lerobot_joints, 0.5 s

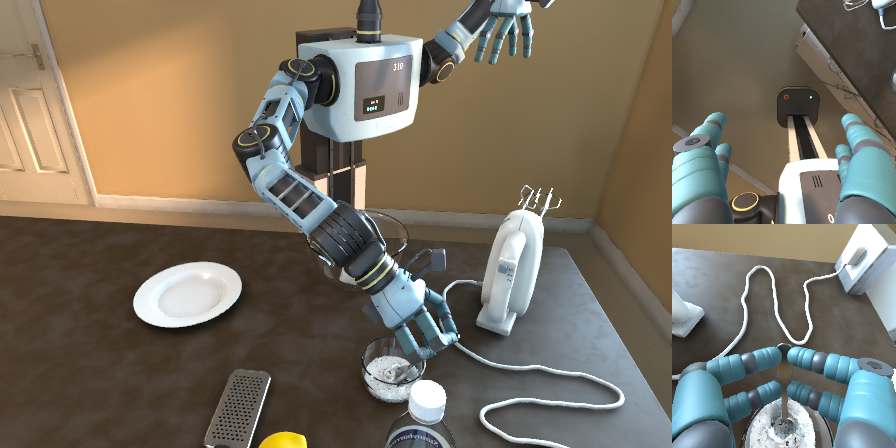R joints 64 51 -57 51 -78 51 -149, 692 -408 78, 64 36 -67, 61 -77 17, 4, tips 19 -10 109, 19 11 109, -19 10 109, -19 -9 109. L joints 155 39 -114 103 -38 101 -32, 349 146 378, 0 0 -100, 0 -100 0, 112, tips 19 66 131, 19 -66 131, -19 -66 131, -19 66 131. Torso joints 727. Camera 960 -817 541, -69 54 -49, 62 79 0
{"right_j1.pos": 63.5, "right_j2.pos": 51.2, "right_j3.pos": -56.6, "right_j4.pos": 51.0, "right_j5.pos": -78.1, "right_j6.pos": 51.2, "right_j7.pos": -149.2, "right_grip.pos": 4, "right_thumb_x.pos": 18.5, "right_thumb_y.pos": -9.6, "right_thumb_z.pos": 108.9, "right_index_x.pos": 18.6, "right_index_y.pos": 10.8, "right_index_z.pos": 108.9, "right_middle_x.pos": -18.6, "right_middle_y.pos": 10.4, "right_middle_z.pos": 108.9, "right_ring_x.pos": -18.6, "right_ring_y.pos": -9.4, "right_ring_z.pos": 109.2, "left_j1.pos": 155.5, "left_j2.pos": 38.7, "left_j3.pos": -113.6, "left_j4.pos": 102.7, "left_j5.pos": -38.4, "left_j6.pos": 101.0, "left_j7.pos": -31.6, "left_grip.pos": 100, "left_thumb_x.pos": 18.6, "left_thumb_y.pos": 66.1, "left_thumb_z.pos": 131.0, "left_index_x.pos": 18.6, "left_index_y.pos": -66.0, "left_index_z.pos": 131.1, "left_middle_x.pos": -18.6, "left_middle_y.pos": -66.1, "left_middle_z.pos": 131.1, "left_ring_x.pos": -18.6, "left_ring_y.pos": 66.1, "left_ring_z.pos": 131.0, "t1.pos": 726.5}

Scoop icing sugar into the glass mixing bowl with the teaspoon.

{"right_j1.pos": 72.6, "right_j2.pos": 47.0, "right_j3.pos": -68.0, "right_j4.pos": 49.1, "right_j5.pos": -94.5, "right_j6.pos": 61.4, "right_j7.pos": -137.7, "right_grip.pos": 0, "right_thumb_x.pos": 18.5, "right_thumb_y.pos": -0.8, "right_thumb_z.pos": 102.6, "right_index_x.pos": 18.6, "right_index_y.pos": -2.1, "right_index_z.pos": 98.6, "right_middle_x.pos": -18.6, "right_middle_y.pos": -2.4, "right_middle_z.pos": 98.8, "right_ring_x.pos": -18.6, "right_ring_y.pos": 1.9, "right_ring_z.pos": 100.6, "left_j1.pos": 155.5, "left_j2.pos": 38.8, "left_j3.pos": -113.6, "left_j4.pos": 102.8, "left_j5.pos": -38.3, "left_j6.pos": 101.0, "left_j7.pos": -31.6, "left_grip.pos": 100, "left_thumb_x.pos": 18.6, "left_thumb_y.pos": 66.1, "left_thumb_z.pos": 131.0, "left_index_x.pos": 18.6, "left_index_y.pos": -66.0, "left_index_z.pos": 131.1, "left_middle_x.pos": -18.6, "left_middle_y.pos": -66.1, "left_middle_z.pos": 131.1, "left_ring_x.pos": -18.6, "left_ring_y.pos": 66.1, "left_ring_z.pos": 131.0, "t1.pos": 726.5}
